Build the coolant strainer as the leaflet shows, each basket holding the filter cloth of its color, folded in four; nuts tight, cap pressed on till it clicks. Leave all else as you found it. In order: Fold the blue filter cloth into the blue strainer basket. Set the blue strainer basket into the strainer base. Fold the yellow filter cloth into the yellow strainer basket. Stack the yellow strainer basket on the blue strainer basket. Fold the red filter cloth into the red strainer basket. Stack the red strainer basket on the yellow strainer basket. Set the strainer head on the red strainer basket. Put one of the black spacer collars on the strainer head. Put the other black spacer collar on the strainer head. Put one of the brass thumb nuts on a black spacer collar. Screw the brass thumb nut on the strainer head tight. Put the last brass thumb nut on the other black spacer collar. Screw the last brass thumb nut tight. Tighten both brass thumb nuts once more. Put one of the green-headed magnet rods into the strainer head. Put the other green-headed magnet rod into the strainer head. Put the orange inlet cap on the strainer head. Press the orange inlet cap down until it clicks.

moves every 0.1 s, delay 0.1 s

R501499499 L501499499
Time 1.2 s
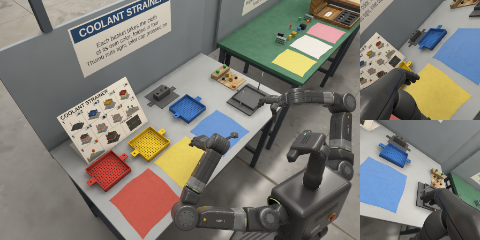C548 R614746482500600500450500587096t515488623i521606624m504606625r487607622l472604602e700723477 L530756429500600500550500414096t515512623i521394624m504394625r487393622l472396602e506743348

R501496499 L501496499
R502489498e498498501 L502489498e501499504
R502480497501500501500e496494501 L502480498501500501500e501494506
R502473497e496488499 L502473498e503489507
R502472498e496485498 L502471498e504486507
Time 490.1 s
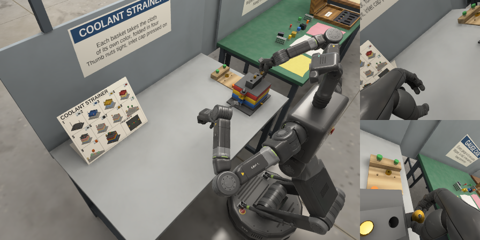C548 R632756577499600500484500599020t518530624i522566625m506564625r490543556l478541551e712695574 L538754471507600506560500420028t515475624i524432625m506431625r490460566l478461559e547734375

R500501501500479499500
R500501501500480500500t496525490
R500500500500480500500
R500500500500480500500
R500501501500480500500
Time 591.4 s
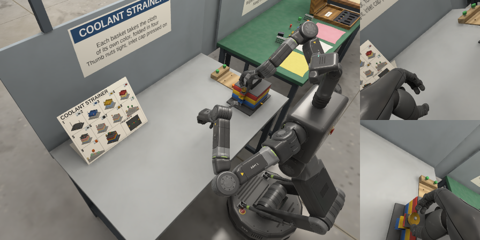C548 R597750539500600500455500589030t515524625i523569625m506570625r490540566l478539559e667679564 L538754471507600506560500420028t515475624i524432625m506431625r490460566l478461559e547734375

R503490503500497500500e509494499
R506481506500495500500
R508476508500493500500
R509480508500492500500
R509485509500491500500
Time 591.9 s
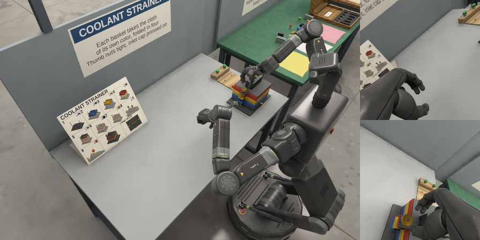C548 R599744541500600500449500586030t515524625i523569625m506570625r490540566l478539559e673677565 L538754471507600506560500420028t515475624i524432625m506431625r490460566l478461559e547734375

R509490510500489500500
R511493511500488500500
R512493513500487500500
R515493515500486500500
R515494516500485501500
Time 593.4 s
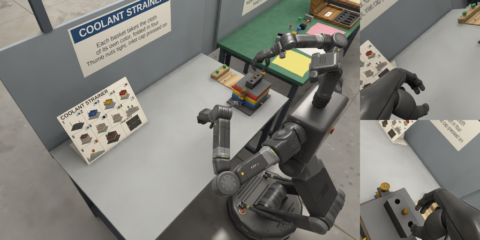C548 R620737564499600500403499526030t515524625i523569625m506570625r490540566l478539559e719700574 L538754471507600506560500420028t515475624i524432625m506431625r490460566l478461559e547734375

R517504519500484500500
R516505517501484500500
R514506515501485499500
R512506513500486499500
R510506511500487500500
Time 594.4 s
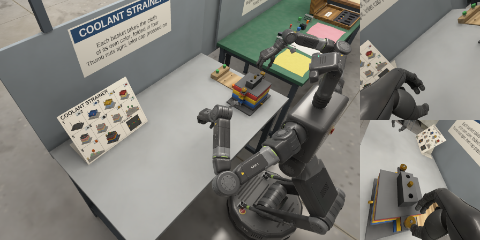C548 R632745577499600500402499478030t515524625i523569625m506570625r490540566l478539559e730712572 L538754471507600506560500420028t515475624i524432625m506431625r490460566l478461559e547734375

R502515502
hold
hold
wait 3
R499499500
hold
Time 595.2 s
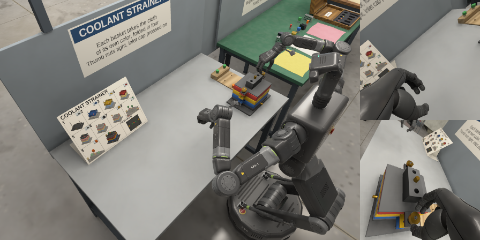C548 R633751577499600500404499472030t515524625i523569625m506570625r490540566l478539559e730713572 L538754471507600506560500420028t515475624i524432625m506431625r490460566l478461559e547734375

hold
hold
R499504499
R499508499t500501500
R499510499t500506499i500498500m500497499r500500499
R500508500t500502500m500498500r500501500
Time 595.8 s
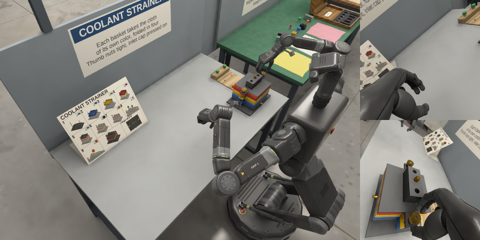C548 R632752577499600500404499472030t515524625i523569625m506570625r490540566l478539559e730713572 L538754471507600506560500420028t515475624i524432625m506431625r490460566l478461559e547734375

R500507500t500508498i500497499m500496499r500500499
R500506500t501516496i499493498m500494498r500500497l501501498
Rt500501500i501500500m500500501r500500501l501500500
Rt500499501m500502501r500500501
Rt500503499m500499500
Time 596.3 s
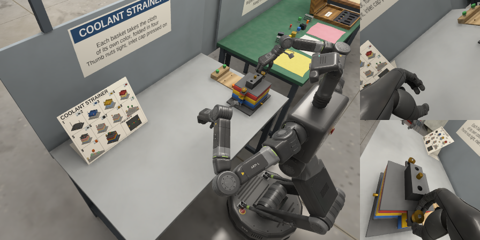C548 R633755577499600500404499472023t515528624i523566625m506566625r490540564l479539558e730714572 L538754471507600506560500420028t515475624i524432625m506431625r490460566l478461559e547734375

Rt501517495i499493498m499492497r500500498l500500499
Rt503529489i498487496m499486494r500500497l500500497
Rt503532487i498486495m499486494
Rt504532487i498486495m500486494r500500497l501500497
Rr500500497
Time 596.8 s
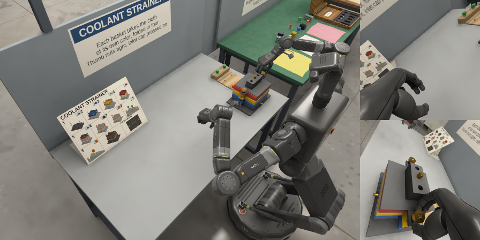C548 R632756577499600500404499472021t515529624i524565625m506565624r490540564l479539557e730714572 L538754471507600506560500420028t515475624i524432625m506431625r490460566l478461559e547734375

Rl501501498
Rr500500497l500501498
Rl500500498
Rr500501497l500500498
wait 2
R499499499500507500500r500501498l500501499
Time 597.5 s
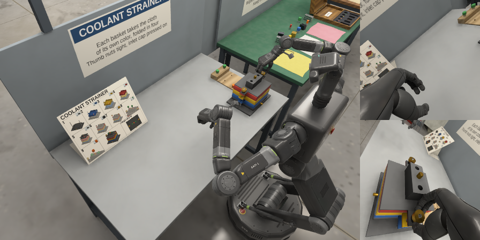C548 R632756577499600500404499472020t514529624i524565624m507564624r490541558l479540553e730714572 L538754471507600506560500420028t515475624i524432625m506431625r490460566l478461559e547734375

R499499499500515500500
R499498499500520500500
R499499499500521500500t506531487i497487496r499502499l500501499
R499499500500521500500
R499499501500521500500
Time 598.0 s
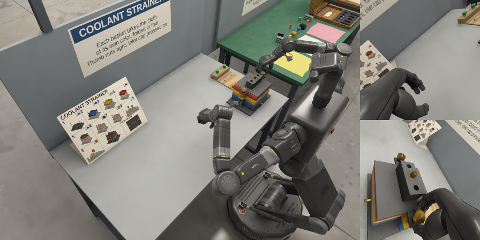C548 R633756577500600500400500497020t512529623i524563624m507565625r490542556l478541551e733715570 L538754471507600506560500420028t515475624i524432625m506431625r490460566l478461559e547734375

R499499501500521500500t508531487m499484493
R499499501501521500500
R499499502501521500500
R499499502500520500500
R499498502500514500500
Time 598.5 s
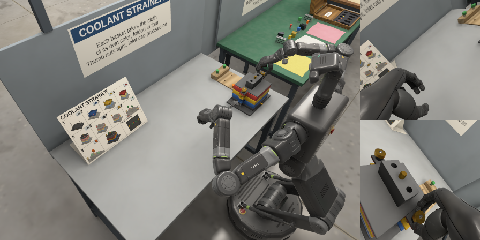C548 R632756577500600500405500531020t513529624i523563624m507565625r490543556l478541551e734715570 L538754471507600506560500420028t515475624i524432625m506431625r490460566l478461559e547734375

hold
Rt509532487m498484493
hold
hold
R500499502500506500500
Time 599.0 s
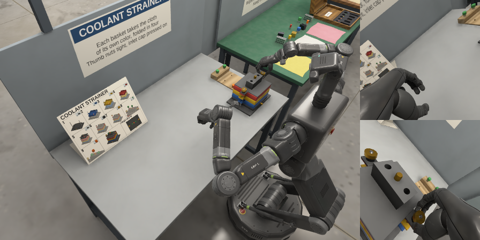C548 R632756577500600500408500539020t514529624i523563624m506565625r490543556l478541551e733715570 L538754471507600506560500420028t515475624i524432625m506431625r490460566l478461559e547734375

R500499502500512500500e496495501
R500499502500515500500
R500499502500516500500
R500499502500516500500
R500499502500515500500
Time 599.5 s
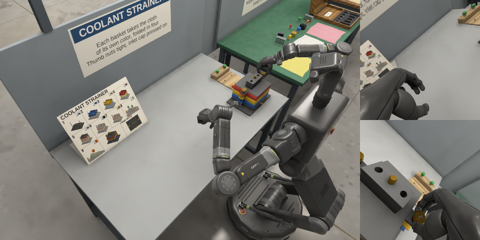C548 R632756577499600500416500554020t515530624i523563624m506565625r490543556l478541551e732713571 L538754471507600506560500420028t515475624i524432625m506431625r490460566l478461559e547733375

R500499502501510500500
hold
hold
hold
R500499502500507499500
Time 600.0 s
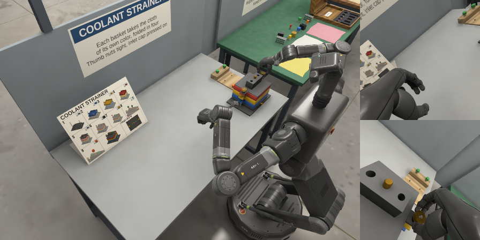C548 R632756577499600500424499565020t515530624i523563624m506565625r490543556l478541551e730712572 L538754471507600506560500420028t515475624i524432625m506431625r490460566l478461559e547733375

R500499502500513500500
R500499502500516500500e488489503
R501499502500516500500
R501499502500516499500
R501499502500515499500
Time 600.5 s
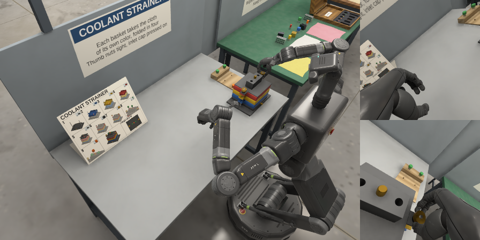C548 R632756576499600500439499579020t514530624i523563624m506566625r490543556l478541551e726709573 L538754471507600506560500420028t515475624i524432625m506431625r490460566l478461559e546734375

R501499502500510500500
R501499502500505500500
hold
hold
R502499502500507499500
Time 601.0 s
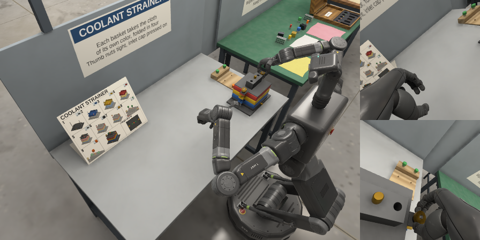C548 R632756576499600500448499585019t513530624i523562624m506566625r490543556l478541551e723707574 L538754471507600506560500420028t515475624i524432625m506431625r490460566l478461559e546734375

R502499502500513499500
R501499502500516500500
R502499502500517500500
R502499502500517500500t510531487i499490497m499482492
R502499502500516499500
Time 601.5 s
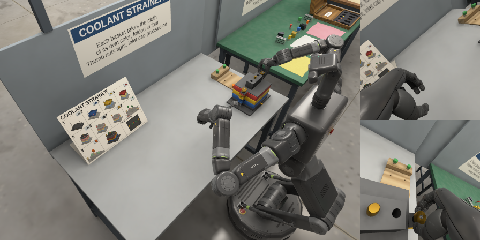C548 R631756576499600500466499594019t512530623i523562624m506567625r490543556l478541551e718705575 L538754471507600506560500420028t515475624i524432625m506431625r490460566l478461559e546734375

R502499502500511499500
Rt512531487i498491497
hold
hold
R502499502499507500500
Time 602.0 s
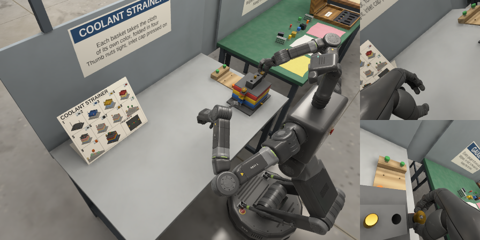C548 R631756577499600501477499597019t511530623i524561624m506567625r490543556l478541551e713703576 L538754471507600506560500420028t515475624i524432625m506431625r490460566l478461559e546734375

R502499502499513500500t514531487
R502499502500516499500
R502499502500517499500
R502499502500517499500e483490501
R502499502499516500500
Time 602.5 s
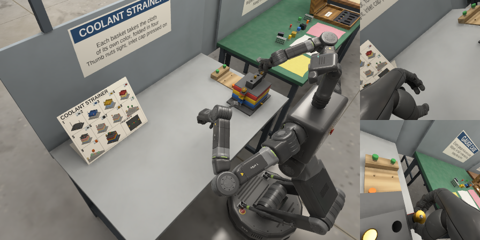C548 R632756577499600500497500600019t512530623i525561624m505566625r490543556l478541551e708701577 L538754471507600506560500420028t515475624i524432625m506431625r490460566l478461559e546734375

R502499501500511499500
Rt515532486i496491496
hold
hold
R503499502499507500500
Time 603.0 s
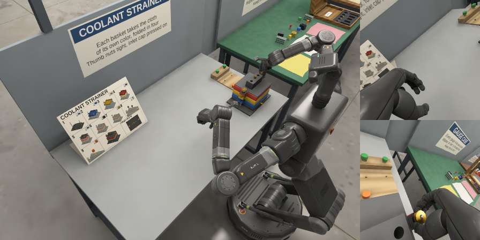C548 R631756577500600501508499600019t512530623i524562624m505566625r490543556l478541551e704699577 L538754471507600506560500420028t515475624i524432625m506431625r490460566l478461559e547734375

R503499502499513500500
R502499501500517500500
R502499501500518499500e484490499
R503499501500517499500t516532486m500481491e485484496
R503499501500516499500
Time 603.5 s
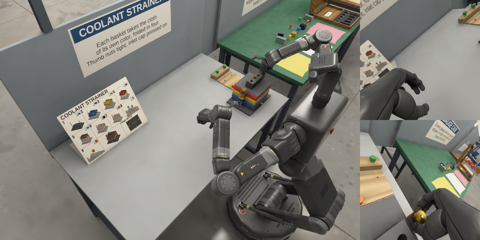C548 R631756577499600500528500596019t512530623i524562624m505567625r490543556l478541551e699697577 L538754471507600506560500420028t515475624i524432625m506431625r490460566l478461559e547734375

R503499501500511500500
R504499500499506499500t510530487i497488496m499477490
Rt492517493m500482494
Rt490507498i499490497
Rt490507498i499488497m501487495
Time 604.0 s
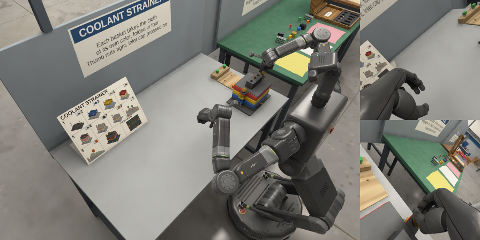C548 R632756579499600501540500592000t529554615i522558623m505560624r490543556l478541551e696694576 L538754472507600505560500420028t515475624i524432625m506431625r490460566l478461559e547734375

Rt491503499i500491497m499489495r500500501l500500501
R501497494t489490505i501499500m499496498r500499502l501499503
R501494494t487475508i502508501m500506500r500498505l501498507
R501491494t486470509i501511502m501509501r500498508l500498504e500492497
R502491494t486466508i501510501m501509501r500498507e501489496
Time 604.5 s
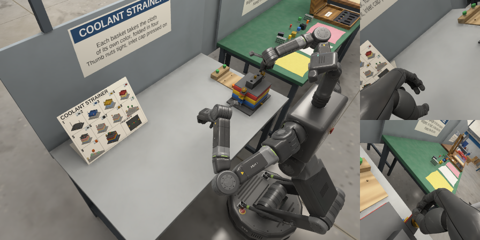C548 R631754579499600501540500592000t529550617i523562624m506563625r490542559l479540555e696694576 L538754472507600505560500420028t515475624i524432625m506431625r490460566l478461559e547734375

R503494494t484466507l500500502e500490496
R503498494t482466504m500502500r500500502e499493497
Rt489485500r500500501
Rt500504500m500499500r500500501l501500502
Rt505511500
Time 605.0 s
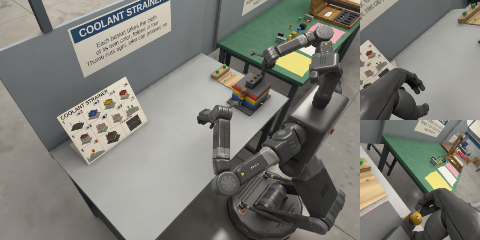C548 R632752577500600500540500592043t509512624i524569625m506570625r490540566l478539558e696690575 L538754471507600506560500420028t515475624i524432625m506431625r490460566l478461559e547734375

Rt505511500
hold
Rt501503500
hold
R502500500
hold
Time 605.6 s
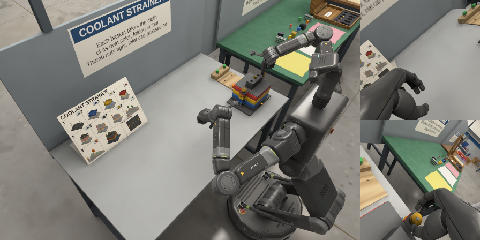C548 R632752577500600500539500592030t515524625i524569625m506569625r490540566l479539559e696690575 L538754471507600506560500420028t515475624i524432625m506431625r490460566l478461559e547734375

hold
hold
R500499500500492500500
R501499500500485500500
R501499500500480500500
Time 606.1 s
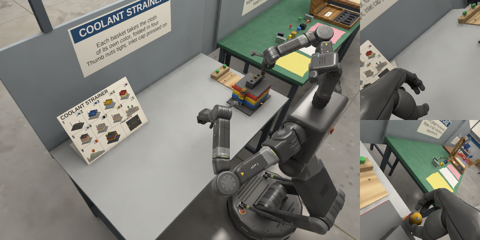C548 R632752577500600500533500594030t515524625i524569625m506569625r490540566l479539559e697690575 L538754471507600506560500420028t515475624i524432625m506431625r490460566l478461559e547734375

R501499500500480501500
R501499500500480501500
R501499500500480500500
R501499500500480500500e521506498
R501499500500480500500
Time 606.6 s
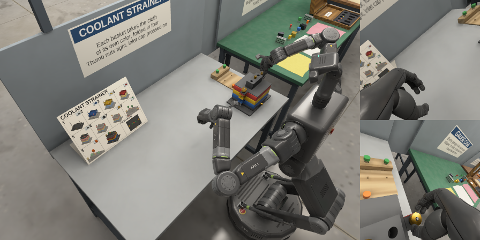C548 R632752577500600500500500600030t515524625i524569625m506569625r490540566l479539559e706694575 L538754471507600506560500420028t515475624i524432625m506431625r490460566l478461559e547734375

R501500500500480500500
R501500500500480500500
R501500500500480500500
R501499500500480501500
R500499500500480501500
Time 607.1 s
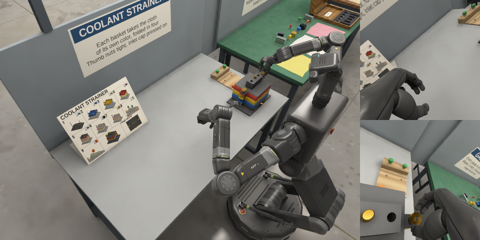C548 R633752577500600500466500594030t515524625i524569625m506569625r490540566l479539559e717699574 L538754471507600506560500420028t515475624i524432625m506431625r490460566l478461559e547734375

R500499500500480500500
R500500500500480500500
R500500500500480500500e518510495
R501500500500480500500
R501499501500480500500
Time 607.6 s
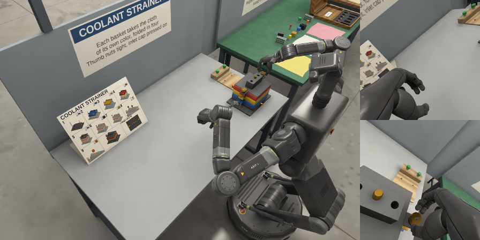C548 R632752577500600500436500577030t515524625i524569625m506569625r490540566l479539559e726705572 L538754471507600506560500420028t515475624i524432625m506431625r490460566l478461559e547734375

R500500501500480501500
R500502501500480501500
R500503500500480500500
R500504500500480500500
R500504500500480500500
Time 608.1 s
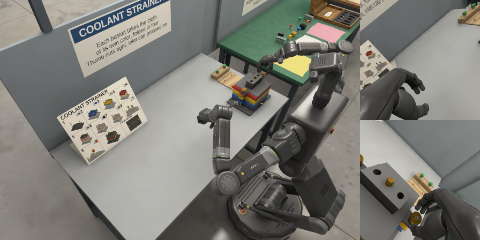C548 R633753577500600500414500551030t515524625i524569625m506569625r490540566l479539559e732710570 L538754471507600506560500420028t515475624i524432625m506431625r490460566l478461559e546734375

R500504500500482500500t500501500
R500504500500488500500i500499500m500499500
R500504500
R500503500
hold
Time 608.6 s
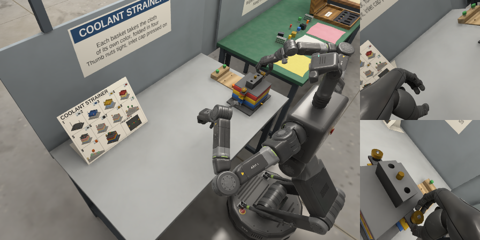C548 R633755577500600500405500531029t515525625i524569625m506568625r490540566l479539559e734713569 L538754471507600506560500420028t515475624i524432625m506431625r490460566l478461559e546734375

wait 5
R499500501
hold
hold
R500499500
hold
Rt500502499i500499500m500499500
R500499499
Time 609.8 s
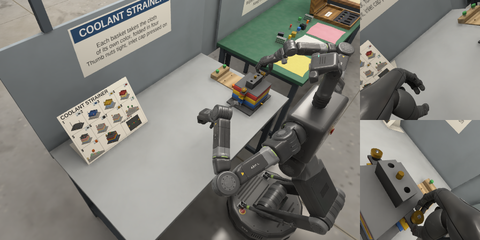C548 R632756577500600500405500532029t515525625i524568625m506568625r490540566l479539559e734713569 L538754471507600506560500420028t515475624i524432625m506431625r490460566l478461559e546734375

Rt500503499
R499499499
hold
Rt501503500
hold
Rt501500500i500498500m500497500
Ri500496500m500495500
Rt501499500i500496500m500495500
Ri500495500m500495500
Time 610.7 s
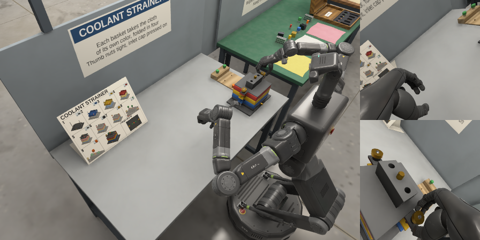C548 R632756577499600500405499532025t514524624i524565625m506564626r490540566l479539559e734713569 L538754471507600506560500420028t515475624i524432625m506431625r490460566l478461559e546734375

Ri500495500m500499500
Rt501502500i499500500m500499499
Rt502519495i499493497m499492496r500500498l500500499
Rt504533488i498486494m499484492r500500497l500500497
Rt504532488
Rt505531488i497485494m499484493r500500497
Rt505532488i497484494r500500497l501501498
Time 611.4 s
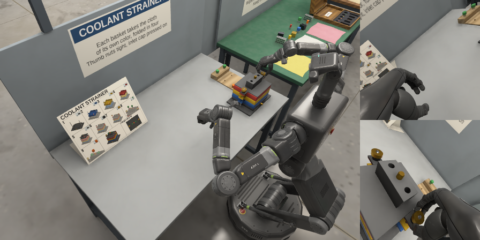C548 R632756577499600500405500532020t514527624i524562625m506562625r490540563l479539557e734713569 L538754471507600506560500420028t515475624i524432625m506431625r490460566l478461559e546734375

Rl501501498
Rt506536484i497482493m500482491r500500497l501501498
Rt507540481i497480492m500480490l500500498
Rt507541480i496479491r500501497l500500498
Rl500500498
Rr500501498l500501498
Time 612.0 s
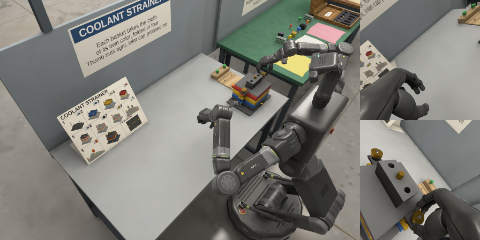C548 R632756577499600500405500532019t514527624i525562625m507561625r490540559l479540553e734713569 L538754471507600506560500420028t515475624i524432625m506431625r490460566l478461559e546734375

hold
Rm498479489r500501498
hold
R500499500500505500500
R500499501500511500500t509541480m504481490r499502499
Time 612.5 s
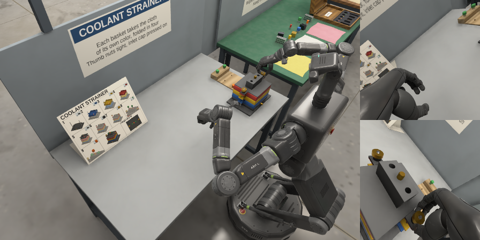C548 R632756576499600500405500531018t512528624i521563625m501560625r490542556l478541551e734713569 L538754471507600506560500420028t515475624i524432625m506431625r490460566l478461559e547734375

R500499501500514500500e496494501
R499499500500514500500
hold
R499499501500504500500
hold
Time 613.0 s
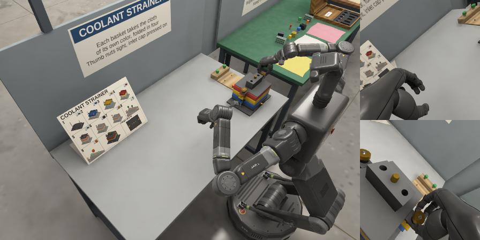C548 R632756577499600500412499548016t509529623i522563625m500558624r489543556l478541551e733712570 L538754471507600506560500420028t515475624i524432625m506431625r490460566l478461559e547733375

Ri498477490
hold
R499498501500504500500
R499498499500508500500
R498498499501512499500i493477490m505486493
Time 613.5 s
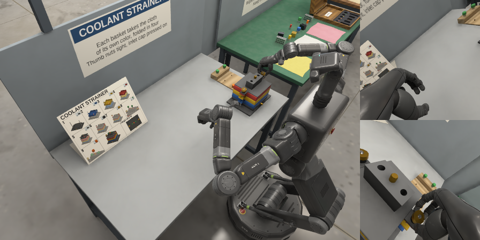C548 R633756577499600499413500550015t510529623i527561625m500556623r489543556l478541551e733711570 L538754471507600506560500420028t515475624i524432625m506431625r490460566l478461559e547733375

R498498499500514499500
R498499498500512500500
Rt511538482i502479492m498485491
hold
hold
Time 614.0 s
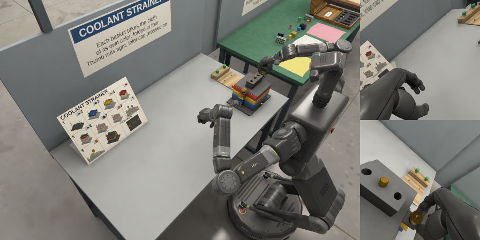C548 R633756578499600500424499565013t507531622i518561625m507556624r489543556l478541551e730710571 L538754472507600505560500420028t515475624i524432625m506431625r490460566l478461559e547733375

Rt513536482i500478490m504492495
Rt510527489i499481493m502497498
Rt503509497i500493498m500501500
Rt499498500i499500500m497502501
Rt500497500i499501500m498503501
